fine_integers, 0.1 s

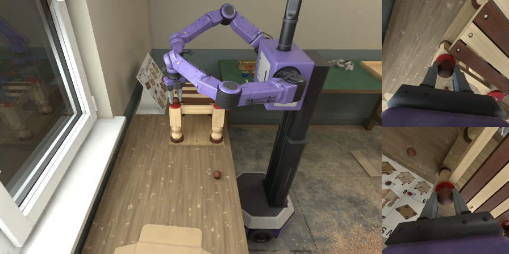R 572 -164 269, 0 0 -100, -70 72 0, 37. L 572 96 270, 0 0 -100, -90 -43 0, 36. Base. Camera 472 1174 897, 2 -80 -60, -100 -2 0
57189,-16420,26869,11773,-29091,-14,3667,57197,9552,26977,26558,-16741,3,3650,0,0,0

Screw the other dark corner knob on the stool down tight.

57195,-16383,26853,9396,-29936,-25,2690,57233,9532,26969,25182,-18867,67,2688,-2,0,5
